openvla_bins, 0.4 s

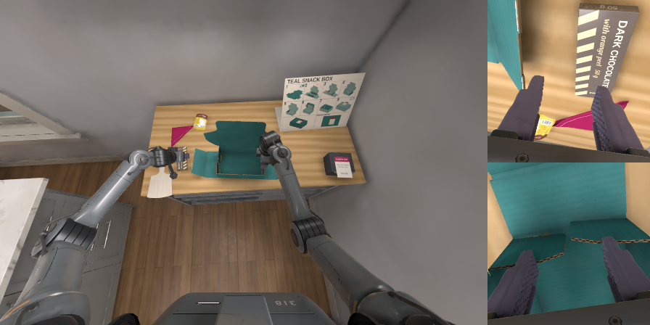R 105 -11 854, 0 36 93, -5 93 -36, 66. L -328 -35 866, 7 -8 99, -100 1 7, 50. Base. Head 0 69. Camera 876, 0 -36 -93

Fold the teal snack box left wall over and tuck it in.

128 128 128 128 128 128 179 155 136 148 128 144 122 135 128 128 128 128 128
